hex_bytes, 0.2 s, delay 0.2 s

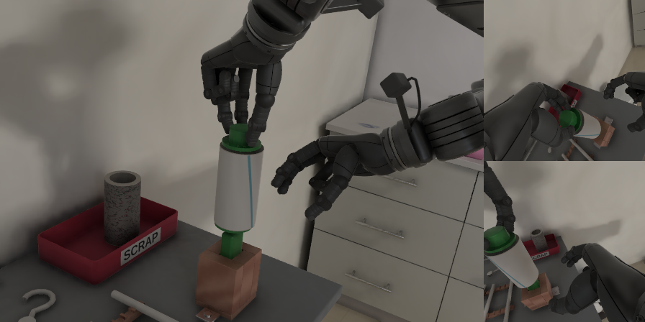R 110 332 695, -63 72 -29, -42 0 91, 69, tips 15 4 125, 24 88 125, 6 89 126, -10 40 66, -22 39 59. L 25 226 654, -1 100 0, 47 1 -88, 26, tips 14 -26 124, 24 -66 125, 5 -67 125, -10 -42 56, -22 -42 51. Base. Camera 1188, 4 38 92, 100 -10 0

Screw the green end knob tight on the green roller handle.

80080080080080080046D8008008008008008008008008008008008008008008008007F87FF7FE7FF582B0F7F481C8028007D68027FF7D5804800800800800800800800800800
